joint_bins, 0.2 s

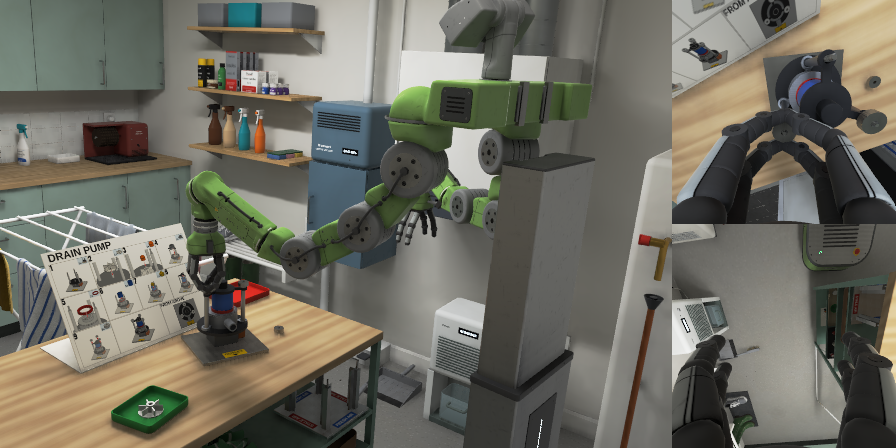R joints 27 -13 89 36 122 146 5, 465 -394 210, 0 0 -100, 0 100 0, 126, tips 18 -74 147, 18 74 147, -18 74 147, -18 -74 147. L joints 16 35 10 73 107 162 159, 590 343 180, 0 0 -100, -38 -93 0, 0, tips 20 4 147, 18 -3 146, -18 -4 146, -18 2 145. Torso joints 848. Base. Camera -619 1205 759, 65 -72 -26, -73 -68 5

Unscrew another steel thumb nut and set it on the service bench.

128 128 128 128 128 128 128 255 128 128 128 128 128 128 128 128 128 128 128 128 128 125 134 125 128 128 108 0 128 139 130 128 115 132 128 116 132 128 141 132 128 128 128 128
